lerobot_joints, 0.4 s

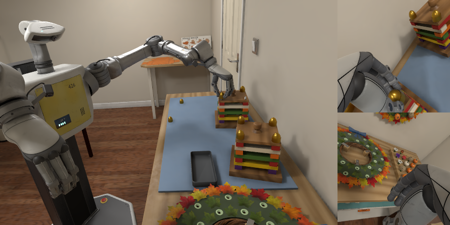R joints 94 95 -71 114 -96 76 -127, 544 -341 260, 0 0 -100, 98 -17 0, 30, tips 15 28 134, 25 73 135, 7 74 135, -11 74 132. L joints 78 90 -76 109 79 -53 39, 667 441 179, 0 0 -100, -100 9 0, 18, tips 16 -34 134, 25 -68 135, 7 -69 136, -12 -63 132. Torso joints 650. Base. Camera 928 -536 558, -46 79 -42, 88 47 -8
{"right_j1.pos": 93.7, "right_j2.pos": 94.6, "right_j3.pos": -71.4, "right_j4.pos": 114.1, "right_j5.pos": -95.9, "right_j6.pos": 75.6, "right_j7.pos": -126.6, "right_grip.pos": 29, "right_thumb_x.pos": 14.8, "right_thumb_y.pos": 27.6, "right_thumb_z.pos": 133.8, "right_index_x.pos": 24.9, "right_index_y.pos": 73.3, "right_index_z.pos": 135.5, "right_middle_x.pos": 6.6, "right_middle_y.pos": 73.6, "right_middle_z.pos": 135.5, "right_ring_x.pos": -11.4, "right_ring_y.pos": 74.3, "right_ring_z.pos": 131.6, "left_j1.pos": 78.3, "left_j2.pos": 90.1, "left_j3.pos": -76.0, "left_j4.pos": 108.7, "left_j5.pos": 79.3, "left_j6.pos": -52.6, "left_j7.pos": 38.6, "left_grip.pos": 18, "left_thumb_x.pos": 15.8, "left_thumb_y.pos": -33.7, "left_thumb_z.pos": 133.6, "left_index_x.pos": 25.3, "left_index_y.pos": -67.6, "left_index_z.pos": 135.0, "left_middle_x.pos": 7.0, "left_middle_y.pos": -68.8, "left_middle_z.pos": 135.8, "left_ring_x.pos": -11.7, "left_ring_y.pos": -63.3, "left_ring_z.pos": 131.5, "t1.pos": 650.0, "forward.pos": 0.0, "left.pos": 0.0, "turn_left.pos": 0.0}

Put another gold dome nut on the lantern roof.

{"right_j1.pos": 93.7, "right_j2.pos": 94.6, "right_j3.pos": -71.4, "right_j4.pos": 114.0, "right_j5.pos": -95.9, "right_j6.pos": 75.7, "right_j7.pos": -126.6, "right_grip.pos": 29, "right_thumb_x.pos": 14.7, "right_thumb_y.pos": 27.7, "right_thumb_z.pos": 133.8, "right_index_x.pos": 24.9, "right_index_y.pos": 73.2, "right_index_z.pos": 135.5, "right_middle_x.pos": 6.6, "right_middle_y.pos": 73.7, "right_middle_z.pos": 135.4, "right_ring_x.pos": -11.4, "right_ring_y.pos": 74.3, "right_ring_z.pos": 131.6, "left_j1.pos": 79.2, "left_j2.pos": 90.1, "left_j3.pos": -78.2, "left_j4.pos": 108.8, "left_j5.pos": 78.8, "left_j6.pos": -51.4, "left_j7.pos": 39.1, "left_grip.pos": 3, "left_thumb_x.pos": 16.8, "left_thumb_y.pos": -48.7, "left_thumb_z.pos": 128.9, "left_index_x.pos": 23.8, "left_index_y.pos": -60.0, "left_index_z.pos": 133.1, "left_middle_x.pos": 6.8, "left_middle_y.pos": -61.8, "left_middle_z.pos": 133.3, "left_ring_x.pos": -11.7, "left_ring_y.pos": -63.3, "left_ring_z.pos": 131.6, "t1.pos": 649.9, "forward.pos": 0.0, "left.pos": 0.0, "turn_left.pos": 0.0}
